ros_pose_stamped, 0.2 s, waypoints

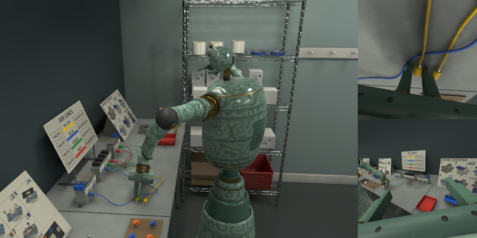R 382 -312 457, 37 91 -17, 93 -37 1, 110. L 194 587 15, -10 41 -91, -97 -25 0, 20. Base. Camera -652 1444 834, 55 -77 -34, -81 -58 0
right_pose: {position: {x: 0.3820, y: -0.3116, z: 0.4568}, orientation: {x: -0.630, y: -0.431, z: -0.538, w: 0.357}}
right_gripper: {position: 0.1100}
left_pose: {position: {x: 0.1936, y: 0.5866, z: 0.0151}, orientation: {x: -0.772, y: 0.598, z: 0.170, w: 0.133}}
left_gripper: {position: 0.0197}
base: {forward: 0.0000, left: 0.0000, turn_left: 0.000}

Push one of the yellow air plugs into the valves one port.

right_pose: {position: {x: 0.3823, y: -0.3116, z: 0.4568}, orientation: {x: -0.630, y: -0.429, z: -0.540, w: 0.357}}
left_pose: {position: {x: 0.1946, y: 0.5831, z: 0.0128}, orientation: {x: -0.775, y: 0.597, z: 0.165, w: 0.129}}
left_gripper: {position: 0.0000}
base: {forward: -0.0002, left: 0.0000, turn_left: 0.000}
